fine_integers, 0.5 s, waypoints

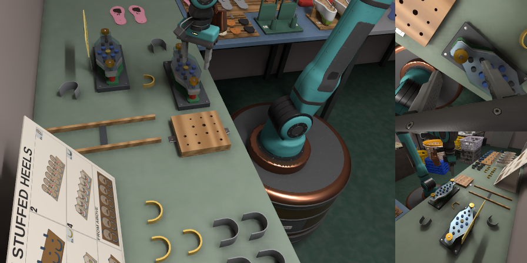R 390 -219 930, 0 0 -100, 36 -93 0, 60. Camera 1024 349 1512, -53 -44 -72, -70 72 7
39038,-21871,93024,30846,5690,-4,6042

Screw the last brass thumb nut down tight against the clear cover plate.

39032,-21901,97144,30867,5702,-24,6042
